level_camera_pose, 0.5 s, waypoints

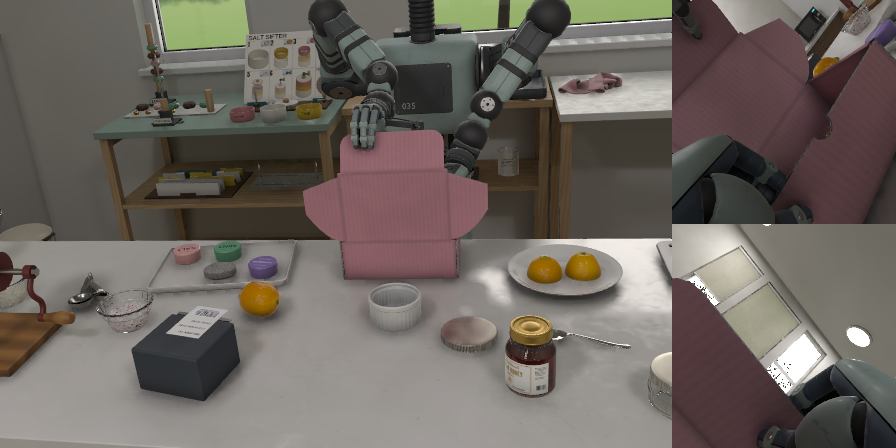R 23 394 1270, -16 55 -82, -11 -83 -54, 0, tips 13 33 105, 15 44 105, 4 44 105, -11 45 103. L 144 590 1377, -22 92 -32, 49 39 78, 0, tips 14 -30 103, 17 -43 105, 4 -39 103, -11 -38 102. Base. Camera 655, -4 39 92, 100 10 0
R506598568484555418489417446000t500500500i500500500m500500500r500500500 L536648594478592468549539578000t500500500i500500500m500500500r500500500 B500500500

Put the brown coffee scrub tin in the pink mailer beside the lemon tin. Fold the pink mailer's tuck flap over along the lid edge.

R507602572481539410492408462000t503522490i501489495m500494497r501493497 L536648594478592467549539578000t500484493i499515492m500501498
